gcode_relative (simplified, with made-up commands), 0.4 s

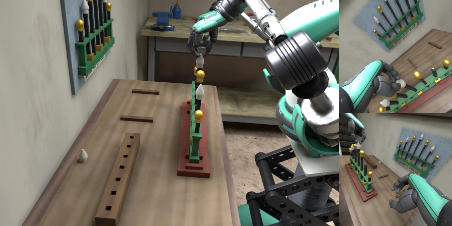R 428 -395 278, 1 42 -91, 84 49 24, 24, tips 15 27 124, 24 66 125, 6 66 125, -10 40 66, -21 39 60. L 452 -2 329, 1 -2 -100, -100 8 -1, 7, tips 16 -37 124, 24 -59 125, 6 -59 125, -10 -41 61, -21 -40 55. Base. Camera 497 935 615, 5 -88 -48, -100 -8 5

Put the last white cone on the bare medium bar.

T1 G91 G1 X0.0 Y0.0 Z0.0 A0.0 B0.0 C0.0 S24.4
T2 G91 G1 X32.3 Y19.5 Z8.8 A-0.7 B0.2 C1.7 S22.9
T2 M100 (thumb) -1.0 11.1 1.1
T2 M100 (index) 0.1 -9.0 1.1
T2 M100 (middle) 0.0 -7.8 0.1
T2 M100 (ring) 0.1 0.5 3.5
T2 M100 (little) -0.3 1.0 2.4
